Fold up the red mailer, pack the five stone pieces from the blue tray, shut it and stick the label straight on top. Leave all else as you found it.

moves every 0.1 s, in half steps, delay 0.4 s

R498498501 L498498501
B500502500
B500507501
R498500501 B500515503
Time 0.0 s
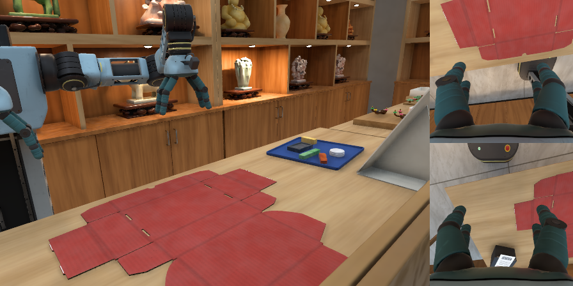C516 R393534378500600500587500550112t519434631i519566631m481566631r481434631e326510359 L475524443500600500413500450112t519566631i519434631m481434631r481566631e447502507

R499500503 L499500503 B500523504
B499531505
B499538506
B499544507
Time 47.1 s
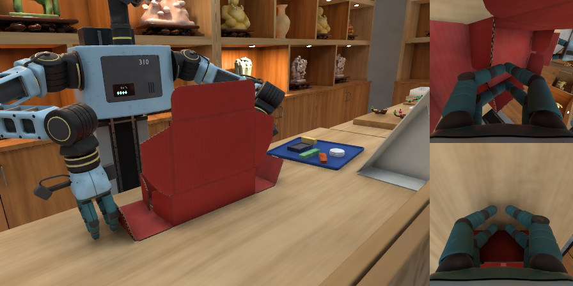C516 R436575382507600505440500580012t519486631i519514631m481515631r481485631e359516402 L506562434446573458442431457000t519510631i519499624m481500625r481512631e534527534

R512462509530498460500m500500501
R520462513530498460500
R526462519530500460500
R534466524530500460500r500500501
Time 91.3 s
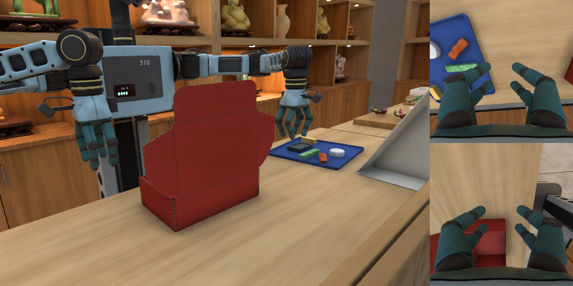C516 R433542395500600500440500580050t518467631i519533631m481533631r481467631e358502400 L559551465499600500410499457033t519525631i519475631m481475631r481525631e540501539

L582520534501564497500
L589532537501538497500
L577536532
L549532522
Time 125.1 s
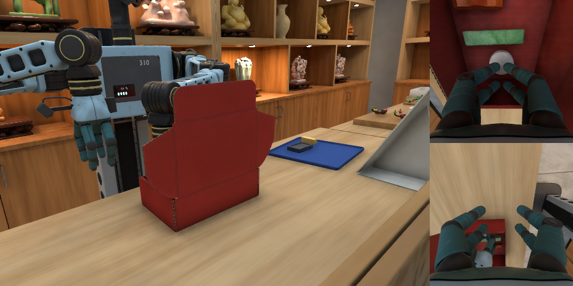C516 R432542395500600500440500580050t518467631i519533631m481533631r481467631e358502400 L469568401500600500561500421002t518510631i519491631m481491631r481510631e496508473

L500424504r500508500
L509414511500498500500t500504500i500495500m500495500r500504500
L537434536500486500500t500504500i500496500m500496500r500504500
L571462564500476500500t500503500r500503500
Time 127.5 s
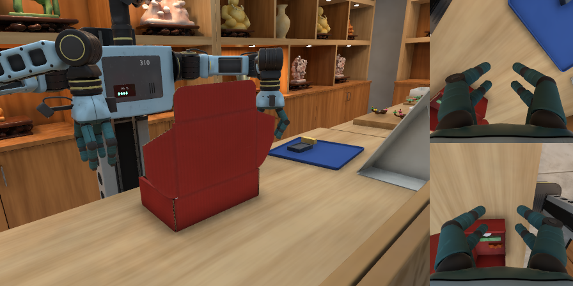C516 R433542395500600500440500580050t518467631i519533631m481533631r481467631e358502400 L539551468500600499600500501035t518526631i519475631m481475632r481526631e540502543

L588502608502462499500
L585502607502462499500
L585502607502462499500
L585502607502462499500
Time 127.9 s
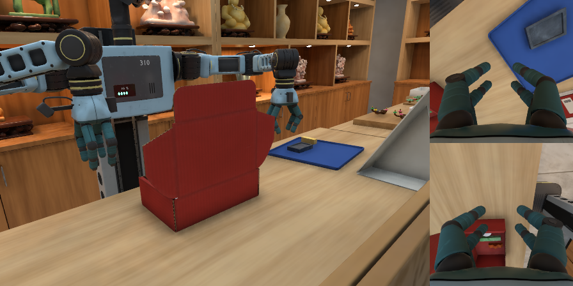C516 R433542395500600500440500580050t518467631i519533631m481533631r481467631e358502400 L556552489500600499597501526035t518526631i519475631m481475632r481526631e535501563

L586504604502462499500
L585508603502468499500
L580518599502478499500
L571526588
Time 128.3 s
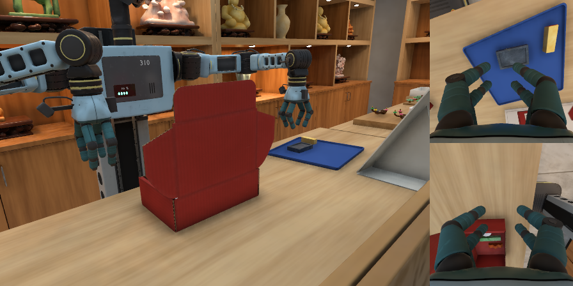C516 R433542395500600500440500580050t518467631i519533631m481533631r481467631e358502400 L570553505499600499590501544035t518526631i519475631m481475632r481526631e531500570

L546528559
L522524528501500497500
hold
hold
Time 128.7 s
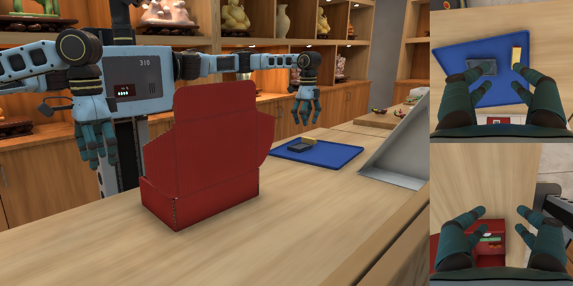C516 R433542395500600500440500580050t518467631i519533631m481533631r481467631e358502400 L586555524499600500580501560035t518526631i519475631m481475632r481526631e528499574

hold
hold
L498530501
L497558502
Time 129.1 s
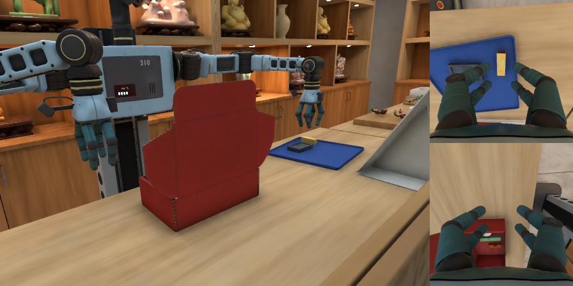C516 R433542395500600500440500580050t518467631i519533631m481533631r481467631e358502400 L589559527500600500580501560035t518526631i519475631m481475632r481526631e528499574

L497574502
L497568502
L498548501
L497530499
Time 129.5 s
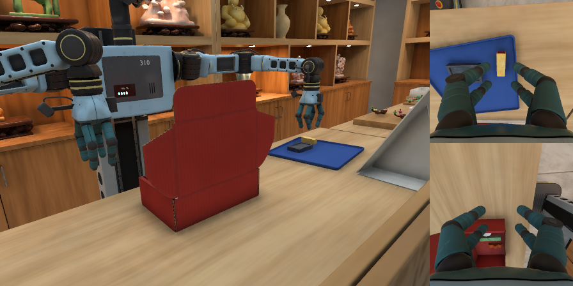C516 R433542395500600500440500580050t518467631i519533631m481533631r481467631e358502400 L589563527500600500580500560035t518526631i519475631m481475632r481526631e529499574

L497514499
hold
hold
Lt500494500i500506500m500506500r500495500
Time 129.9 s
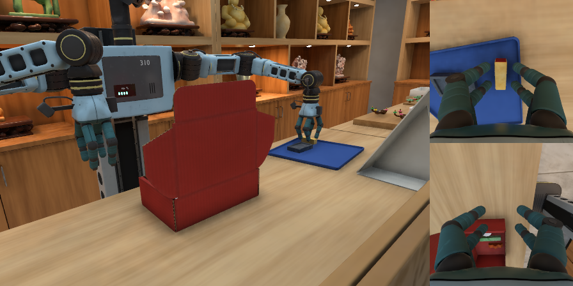C516 R433542395500600500440500580050t518467631i519533631m481533631r481467631e358502400 L589573527500600500580500560035t518526631i519475631m481475632r481526631e529500573

hold
Lt500494500i500506500m500506500r500495500
Lt500494500i500506500m500506500r500495500
Lt500494500i500506500m500506500r500495500
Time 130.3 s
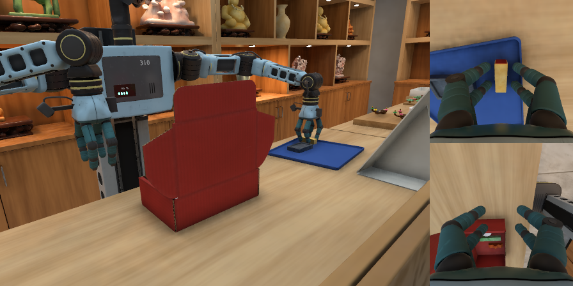C516 R433542395500600500440500580050t518467631i519533631m481533631r481467631e358502400 L589574527500600500580500560033t518525631i519476631m481476632r481525631e529501573

Lt500494500i500506500m500506500r500495500
Lt500500499i500501500m500502500r500495500
Lt500495498i500507497m500507497r500494498
Lt500489495i500516493m500516493r500486494
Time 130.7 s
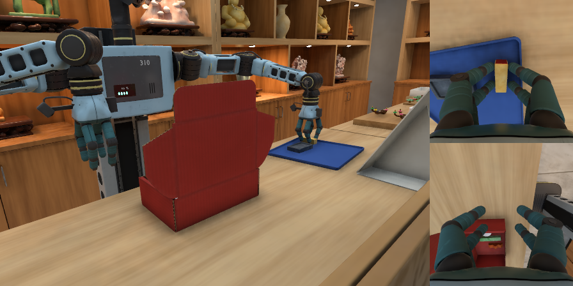C516 R433542395500600500440500580050t518467631i519533631m481533631r481467631e358502400 L589574527500600500580500560018t518517632i519482632m481483632r481519631e529501573

Lt500484494i500524489m500523489r500479490
L498494501t500484493i500524489m500524489r500478490
L498484501m500523489
L497466499
L497440499t500485494
L497416499
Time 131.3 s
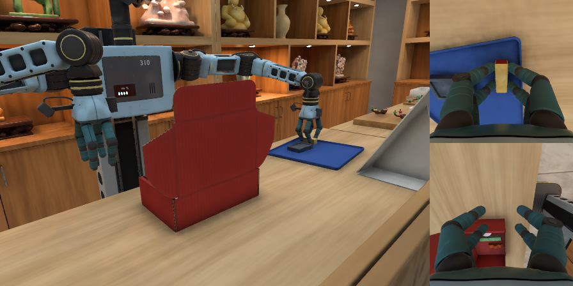C516 R433542395500600500440500580050t518467631i519533631m481533631r481467631e358502400 L589574527500600500580500560015t518516631i519484631m481485631r481516631e529501573

L497412502
L497424502
L497450499
hold
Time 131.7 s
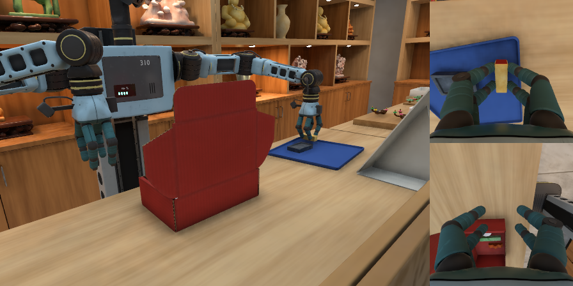C516 R433542395500600500440500580050t518467631i519533631m481533631r481467631e358502400 L589569527500600500580500560015t518515631i519484631m481485631r481516631e529500574

hold
hold
hold
L467484466500498500500
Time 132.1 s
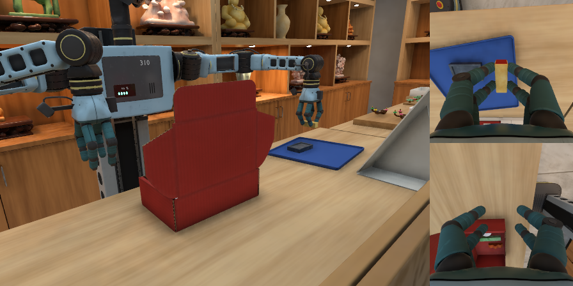C516 R433542395500600500440500580050t518467631i519533631m481533631r481467631e358502400 L589556527500600500580500560015t518515631i519484631m481485631r481516631e528498575

L439474432
L415472402
L407482396
L405490392500498500500
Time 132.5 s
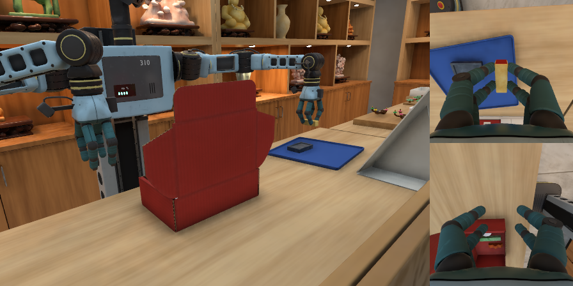C516 R433542395500600500440500580050t518467631i519533631m481533631r481467631e358502400 L589555527500600500580500560015t518515631i519484631m481485631r481516631e528498575

L405496392
L404498390
L404498390
L404498390
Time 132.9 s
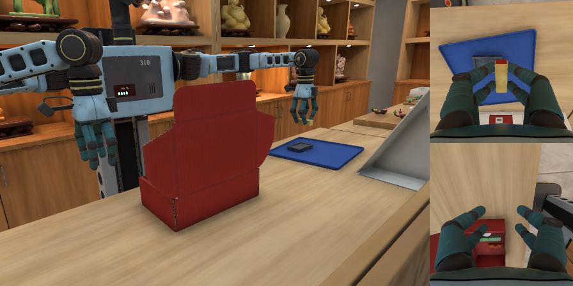C516 R433542395500600500440500580050t518467631i519533631m481533631r481467631e358502400 L575552512501600500580499561015t518515631i519484631m481485631r481516631e530499572

L405498392
L404496390e529514414
L405496392
L405496392
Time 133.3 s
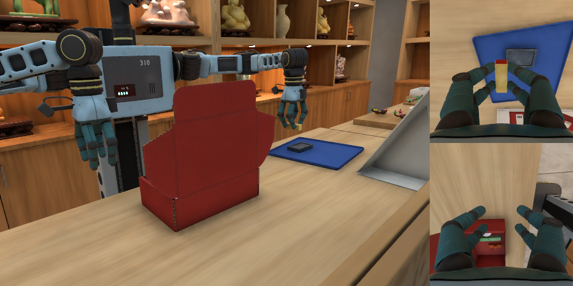C516 R433542395500600500440500580050t518467631i519533631m481533631r481467631e358502400 L560552493501600501579499561015t518515631i519484631m481485631r481516631e534502563

L405498392498498501500
L405498392
L406498394
L406498394
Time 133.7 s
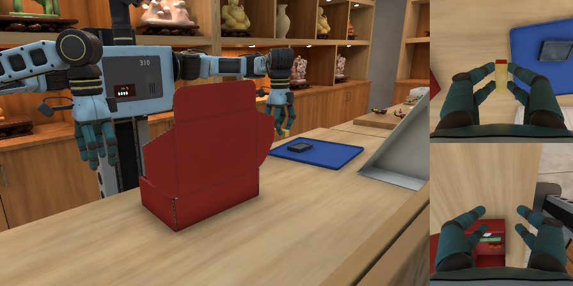C516 R433542395500600500440500580050t518467631i519533631m481533631r481467631e358502400 L544551474501600501579499561015t518515631i519484631m481485631r481516631e539504548

L407498393
L406498391
L406500391
L406500391
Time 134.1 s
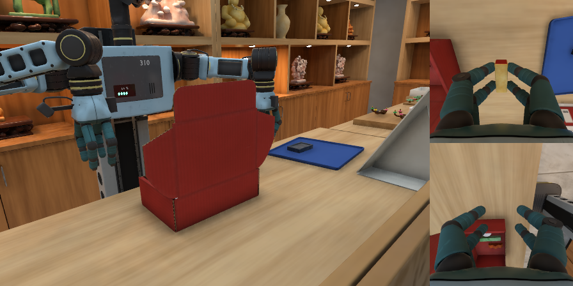C516 R433542395500600500440500580050t518467631i519533631m481533631r481467631e358502400 L528551456500600501578499562015t518515631i519484631m481485631r481516631e539507528

L409500392
L409498392
L416506395
L441536412
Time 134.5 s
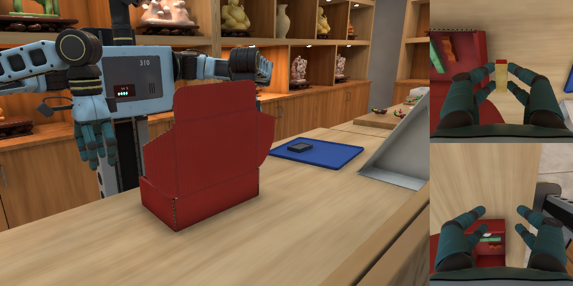C516 R433542395500600500440500580050t518467631i519533631m481533631r481467631e358502400 L514551439500600501578499562015t518515631i519484631m481485631r481516631e535508512

L470574434
L494604464
L502614485
L504590500
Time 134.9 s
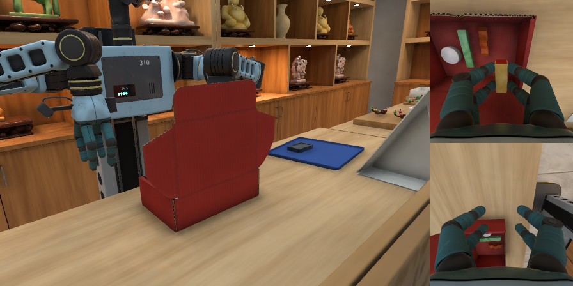C516 R432542395500600500440500580050t518467631i519533631m481533631r481467631e358502400 L499552420500600501578499562015t518515631i519484631m481485631r481516631e523507492

L504556502t500489496i500519492m500518492r500483493
L503526505t500496499i500506498m500506498r500494498
Lt500501500i500499500m500499500r500501500
L502502503t500503500i500497500m500497500r500503500
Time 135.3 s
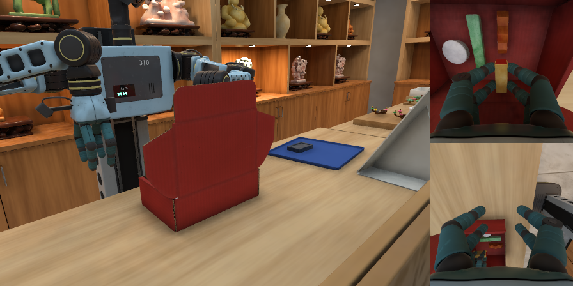C516 R432542395500600500440500580050t518467631i519533631m481533631r481467631e358502400 L495566411500600501578499562015t518515631i519484631m481485631r481516631e515512485

Lt500504500i500496500m500496500r500505500
hold
Lt500502500i500497500m500497500r500502500
hold
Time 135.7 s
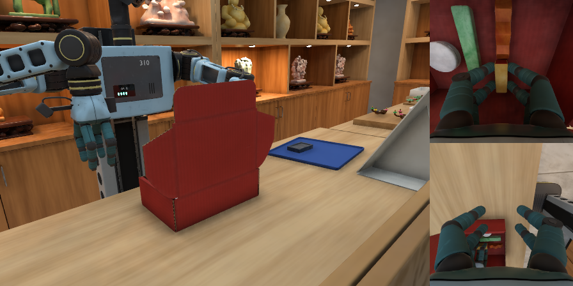C516 R432542395500600500440500580050t518467631i519533631m481533631r481467631e358502400 L495574411500600500579500562018t518517631i519482632m481483632r481518631e515515486

Lt500501500
hold
Lt500501500
hold
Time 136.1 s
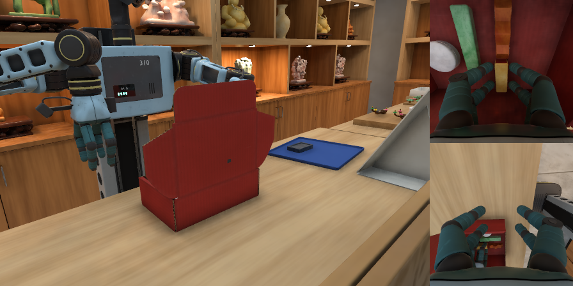C516 R432542395500600500440500580050t518467631i519533631m481533631r481467631e358502400 L495574411500600500579500562027t518521631i519478632m481479632r481521631e515515486

hold
hold
hold
L503500505
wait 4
L499488503
L499472503
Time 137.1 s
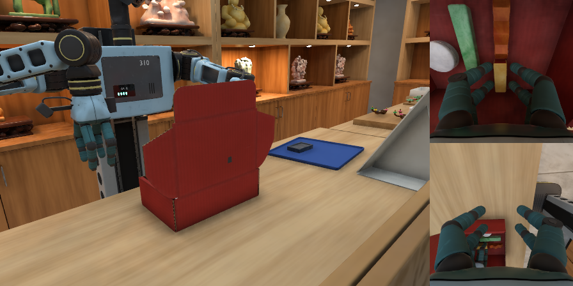C516 R432542395500600500440500580050t518467631i519533631m481533631r481467631e358502400 L496574412500600500579500562027t518522631i519478632m481479632r481521631e515515486

L501446502
L498422504
L493406511
L491406524t500506500i500495499m500494499r500506500
L516430552t500517500i500483499m500482499r500518500
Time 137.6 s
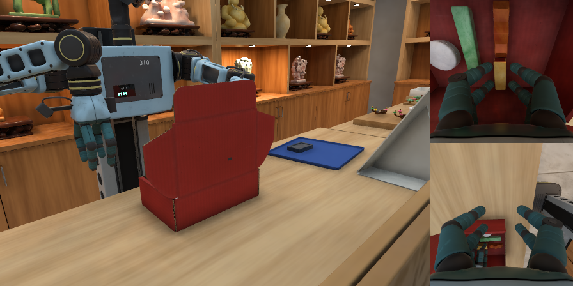C516 R432542395500600500440500580050t518467631i519533631m481533631r481467631e358502400 L496570412500600500578500562027t518522631i519478632m481479632r481521631e516514486

L547460579t500528500i500472500m500472500r500529500
L574482600t500529500i500470500m500470500r500530500
L584490608
L585492607i500489499
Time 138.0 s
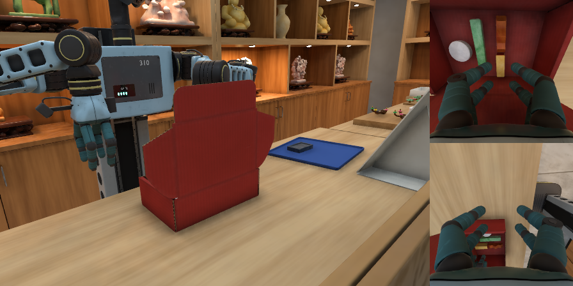C516 R432542394500600500440500580050t518467631i519533631m481533631r481467631e358502400 L495555415500600499579500562039t518528631i519473631m481473631r481527631e519508488

L584492605
L584494605e545492611
L585496607
L585496607
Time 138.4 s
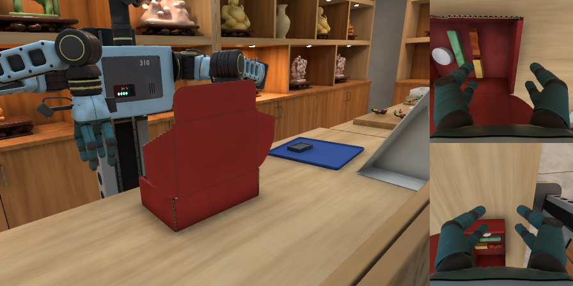C516 R433542395500600500440500580050t518467631i519533631m481533631r481467631e358502400 L508552431500600499579501562096t518557631i519445631m481444631r481555632e531508504

L587498606
L589500605
L589502602
L589502602
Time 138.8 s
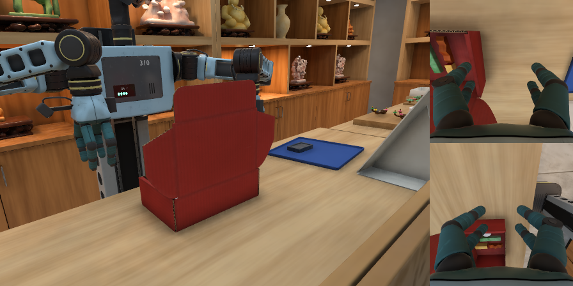C516 R432542395500600500440500580050t518467631i519533631m481533631r481467631e358502400 L522551449500600499579500562097t518557631i519443631m481443631r481557631e538507524

L588504603
L588502603
L587502602
L588502600
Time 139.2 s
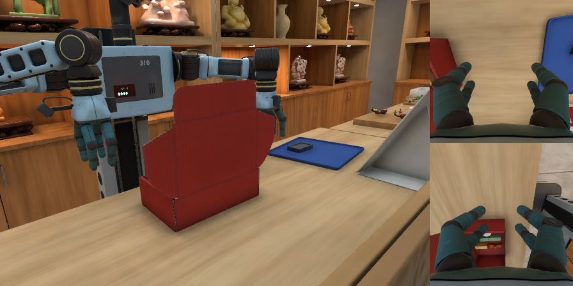C516 R433542395500600500440500580050t518467631i519533631m481533631r481467631e358502400 L538552466500600499579501562098t518557631i519443631m481443631r481557631e539506543

L587502599
L587506599
L584512596
L579524592
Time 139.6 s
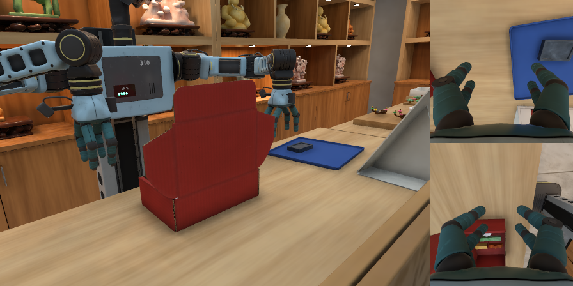C516 R433542395500600500440500580050t518467631i519533631m481533631r481467631e358502400 L551552481500600499579501562098t518557631i519443631m481443631r481557631e537504555

L571534583
L548534558
L523526530
L505514508
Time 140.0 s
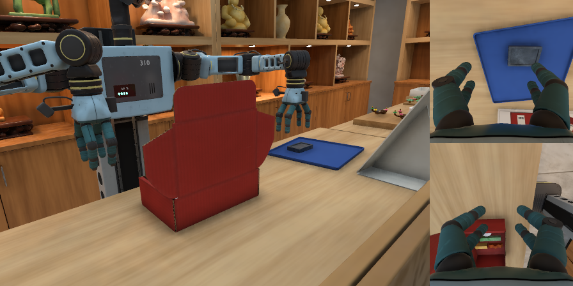C516 R433542395500600500440500580050t518467631i519533631m481533631r481467631e358502400 L566554497499600499579501562098t518557631i519443631m481443631r481557631e533501566

hold
hold
hold
hold
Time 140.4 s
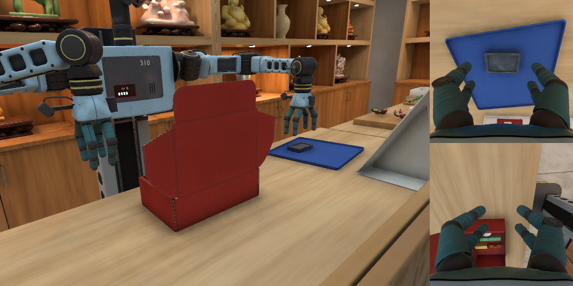C516 R433542395500600500440500580050t518467631i519533631m481533631r481467631e358502400 L574559507499600500579501562098t518557631i519443631m481443631r481557631e531500570

hold
L497498499
L496498498
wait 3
L500528500
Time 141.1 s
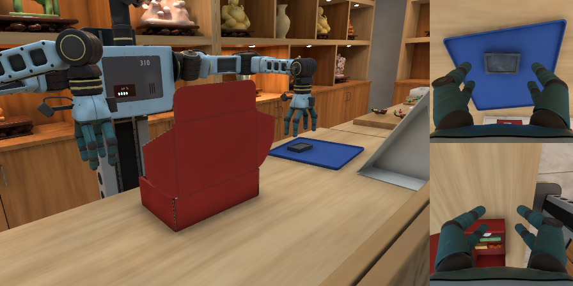C516 R433542395500600500440500580050t518467631i519533631m481533631r481467631e358502400 L574560507500600500578500562098t518557631i519443631m481443631r481557631e531500570

L502558499
L503576501
L500570500
L498550501
L497532502
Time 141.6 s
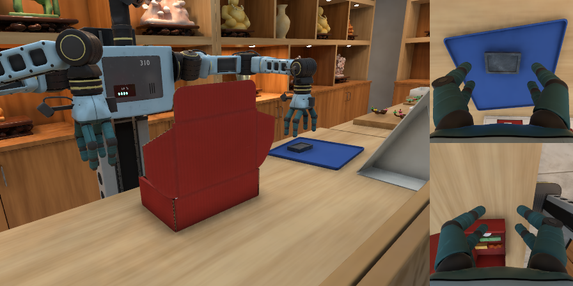C516 R433542395500600500440500580050t518467631i519533631m481533631r481467631e358502400 L574562506500600500578500562098t518557631i519443631m481443631r481557631e531501569

hold
hold
hold
Lt500496500i500505500m500505500r500496500
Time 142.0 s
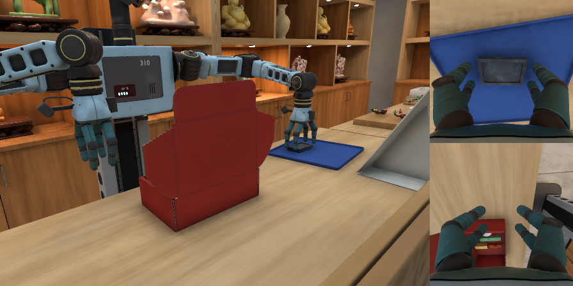C516 R433542395500600500440500580050t518467631i519533631m481533631r481467631e358502400 L574573506500600500578500562098t518557631i519443631m481443631r481557631e532503568

hold
Lt500496500i500505500r500496500
Lt500496500i500505500m500504500r500496500
Lt500496500i500505500m500505500r500496500
Lt500496500i500505500r500496500
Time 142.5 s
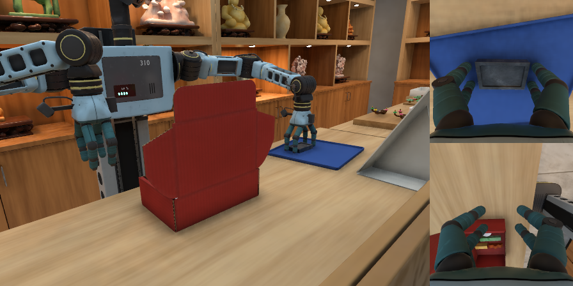C516 R433542395500600500440500580050t518467631i519533631m481533631r481467631e358502400 L574575506500600500578500562093t518555631i519445631m481445631r481555631e532503568

Lt500501500i500505500m500505500r500496500
Li500501500m500505500r500501500
Lt500496500i500506500m500505500r500495500
Lt500488500i500516500m500515500r500484500
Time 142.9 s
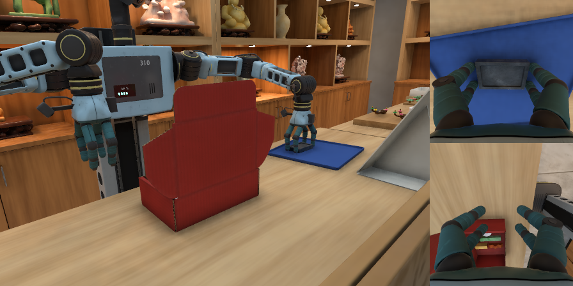C516 R433542395500600500440500580050t518467631i519533631m481533631r481467631e358502400 L574575506500600500578500562084t518551631i519450631m481449631r481551631e532503568

Lt500482500i500525499m500524499r500474499
Lt500483500i500527498m500526498r500474499
L498496501
L498484501
L498468501
L497438499
L498416501
L498412501
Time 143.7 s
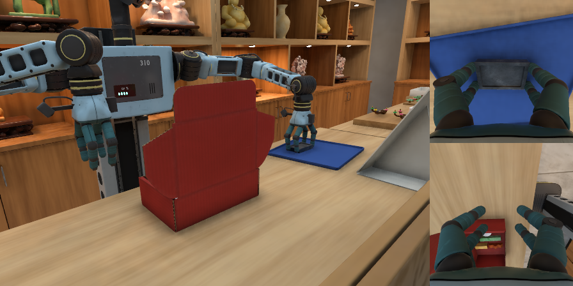C516 R433542395500600500440500580050t518467631i519533631m481533631r481467631e358502400 L574575506500600500578500562079t518549631i519453631m481453631r481549631e532503568

L497424499
L497450499
hold
L498490501
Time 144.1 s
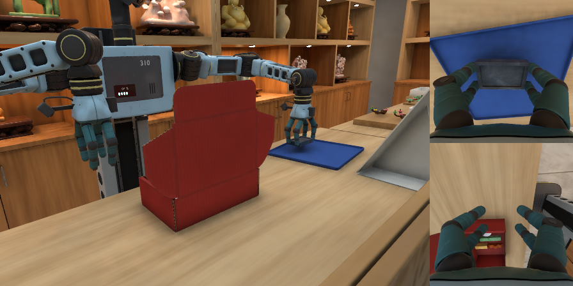C516 R433542395500600500440500580050t518467631i519533631m481533631r481467631e358502400 L574567506500600500578500562079t518549631i519453631m481453631r481549631e531502569

hold
hold
L469480470
L441466440500506500500
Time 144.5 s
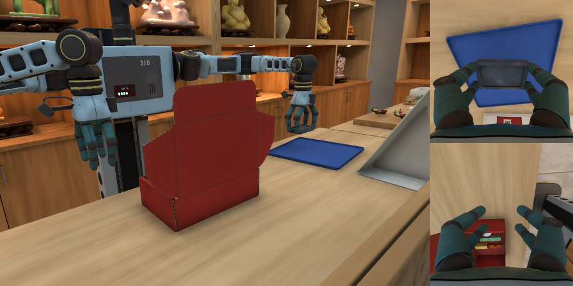C516 R433542395500600500440500580050t518467631i519533631m481533631r481467631e358502400 L574557506500600500578500562079t518549631i519453631m481453631r481549631e531500570

L419464416500528500500
L414474407500556500500e523506453
L413488406500576500500e524510445
L411494407500588500500e525506435
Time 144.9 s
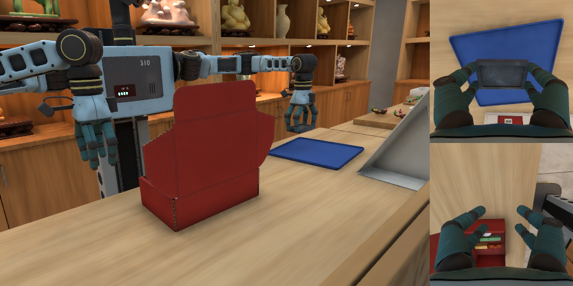C516 R433542395500600500440500580050t518467631i519533631m481533631r481467631e358502400 L572555504500600500579500562079t518549631i519453631m481453631r481549631e531500569

L412496408500590500500e523510431
L411496407500592500500e521516424
L411496407500590500500e518518416
L411498407498590501500e514518409
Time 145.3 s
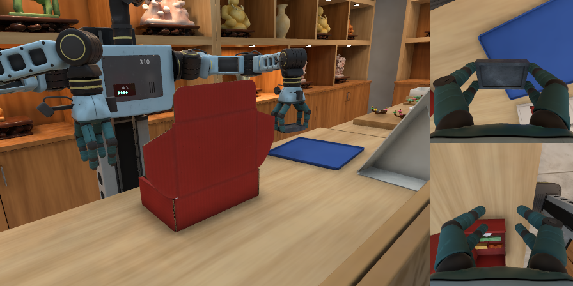C516 R433542395500600500440500580050t518467631i519533631m481533631r481467631e358502400 L556552486500600500596500528079t518549631i519453631m481453631r481549631e536502560

L414496407498590501500e509514405
L414496407498590501500e504510401
L412496408500588500500e498504395
L411498407500580500500
